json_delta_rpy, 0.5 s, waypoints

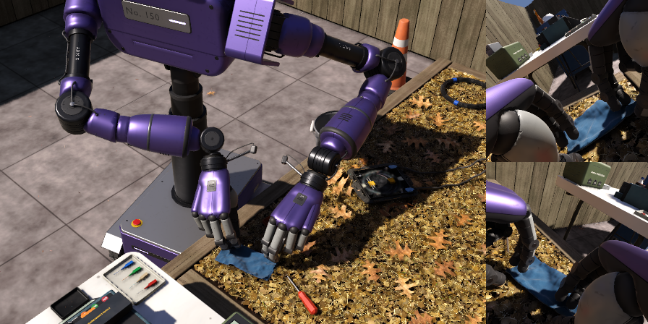R 428 422 588, 0 30 -96, 97 25 7, 27, tips 26 55 218, 42 108 220, 11 109 219, -17 71 115, -38 69 101. L 419 573 588, 28 -10 -95, -96 5 -29, 26, tips 27 -56 218, 42 -108 219, 11 -108 219, -18 -72 113, -38 -69 102. Camera 1665 1085 2066, -69 -35 -63, -45 89 0

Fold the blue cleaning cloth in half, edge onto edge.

{"right": {"position": {"x": -20.9, "y": -1.9, "z": 12.8}, "rotation": {"roll": -1.6, "pitch": 8.0, "yaw": 2.8}, "thumb": {"thumb_x": 0.0, "thumb_y": 0.1, "thumb_z": 0.1}, "index": {"index_x": 0.1, "index_y": -0.1, "index_z": 0.0}, "middle": {"middle_x": 0.0, "middle_y": 0.0, "middle_z": 1.0}, "ring": {"ring_x": 0.0, "ring_y": -1.0, "ring_z": 1.0}, "little": {"little_x": 1.3, "little_y": -1.3, "little_z": 3.7}}, "left": {"position": {"x": -19.2, "y": 0.1, "z": 12.8}, "rotation": {"roll": 1.1, "pitch": 17.2, "yaw": -0.5}, "grip": 0.16, "thumb": {"thumb_x": -0.1, "thumb_y": 0.1, "thumb_z": 0.0}, "index": {"index_x": 0.1, "index_y": -0.4, "index_z": -0.1}, "middle": {"middle_x": 0.0, "middle_y": 0.3, "middle_z": 0.5}, "ring": {"ring_x": 0.0, "ring_y": 1.2, "ring_z": 3.1}, "little": {"little_x": 0.8, "little_y": 0.2, "little_z": 1.6}}}
